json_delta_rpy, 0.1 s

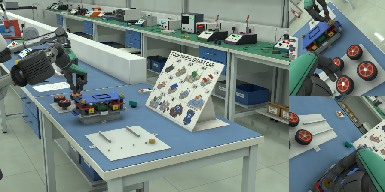R 524 -60 132, 5 1 -100, 92 39 5, 0, tips 15 39 124, 24 54 126, 7 52 126, -10 40 66, -22 39 60. L 568 233 137, 0 0 -100, 0 100 0, 31, tips 15 -23 124, 24 -70 125, 6 -70 125, -10 -40 66, -22 -39 60. Base. Camera 13 -1728 583, 43 86 -27, 89 -45 -1

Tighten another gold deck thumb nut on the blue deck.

{"right": {"position": {"x": -0.1, "y": -0.4, "z": 3.3}, "rotation": {"roll": 0.0, "pitch": 0.0, "yaw": 0.5}, "grip": 0.18, "thumb": {"thumb_x": 0.0, "thumb_y": -7.1, "thumb_z": 0.1}, "index": {"index_x": 0.0, "index_y": 8.3, "index_z": 0.3}, "middle": {"middle_x": 0.0, "middle_y": 8.3, "middle_z": 0.1}}, "left": {"grip": 0.32}}
